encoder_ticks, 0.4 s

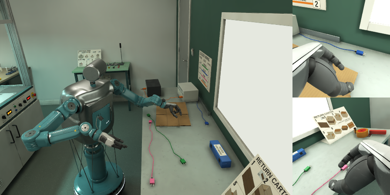R joints 48 81 -36 131 43 -44 115, 549 -272 183, 45 69 -57, 84 -54 0, 22, tips 15 21 124, 15 73 126, 6 44 74. L joints 43 37 -24 109 2 -85 112, 646 337 87, 68 -22 -70, -32 -95 -1, 21, tips 15 -22 124, 15 -73 125, 6 -43 74. Torso joints 203. Base. Camera 1159 -1029 867, -46 79 -39, 87 49 -5
2599,2967,1642,3536,2536,1544,3359,22,15,21,124,15,73,126,6,44,74,2540,2474,1771,3292,2074,1081,3318,21,15,-22,124,15,-73,125,6,-43,74,203,0,0,2048

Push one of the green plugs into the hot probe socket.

2599,2967,1642,3536,2536,1545,3359,22,15,21,124,15,72,125,6,44,75,2637,2362,1682,3198,2066,1115,3276,22,15,-21,124,15,-73,125,6,-43,74,203,0,0,2048
